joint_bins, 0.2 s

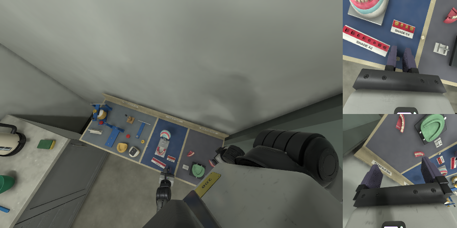R joints -65 10 0 140 4 -74 8, 20 -260 222, 0 0 -100, 0 100 0, 94. L joints -27 16 -40 88 12 -14 -23, 150 36 35, 44 -55 -71, -79 -62 0, 17. Torso joints 688. Base. Camera 202 -36 961, 27 -23 -94, -65 -76 0

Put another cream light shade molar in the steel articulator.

128 128 128 128 128 128 128 255 127 105 144 139 92 53 137 47 128 128 128 128
